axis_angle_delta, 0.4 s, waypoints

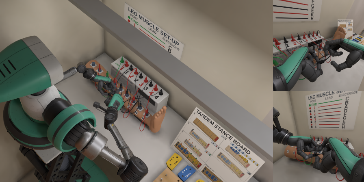R 370 -19 1017, 25 72 -65, 93 1 37, 11, tips 18 28 106, 17 65 108, 7 43 74, -10 40 66, -21 39 59. L 383 2 990, -24 -66 -71, -94 34 0, 1, tips 18 -34 106, 19 -56 108, 7 -45 62, -10 -42 56, -22 -42 51. Base. Camera -262 -750 2420, 44 38 -81, 71 -70 6

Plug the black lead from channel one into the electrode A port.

right position: 0.5 0.5 -0.6; rotation: 1.00 -0.06 0.00 3.1; gripper: 1.2; thumb: 0.0 -0.1 0.0; index: 0.0 0.0 0.0; middle: 0.0 0.0 -0.1; ring: 0.0 0.0 -0.1; little: 0.0 0.0 0.0
left position: 0.0 0.1 0.0; gripper: 0.0; thumb: 0.0 -0.9 -0.4; index: 0.2 1.0 -0.6; middle: 0.0 0.1 0.1; ring: 0.0 0.0 0.0; little: 0.0 0.0 0.0
base: 0.0 0.0 0.0
